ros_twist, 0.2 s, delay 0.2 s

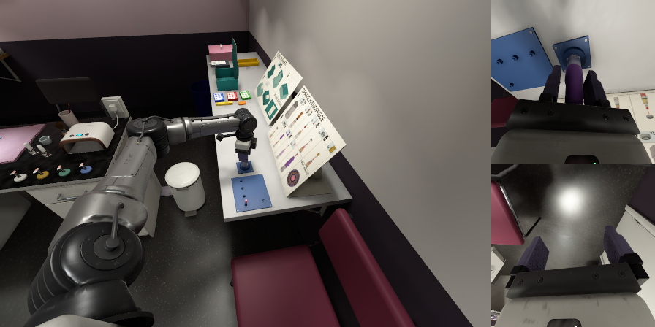R 443 -438 21, 0 0 -100, 0 -100 0, 94. L 451 627 80, 0 0 -100, 64 77 0, 39. Base. Head 65 46. Camera 194 73 662, 30 63 -72, 91 -43 0

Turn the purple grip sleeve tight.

right_twist: {linear: {x: 0.000, y: 0.000, z: 0.000}, angular: {x: 0.00, y: 0.00, z: 0.00}}
right_gripper: {position: 0.094}
left_twist: {linear: {x: 0.000, y: 0.000, z: 0.000}, angular: {x: 0.00, y: 0.00, z: 0.00}}
left_gripper: {position: 0.039}
cmd_vel: {linear: {x: 0.000, y: 0.000}, angular: {z: 0.00}}
head: {pan: 0.00, tilt: 0.00}
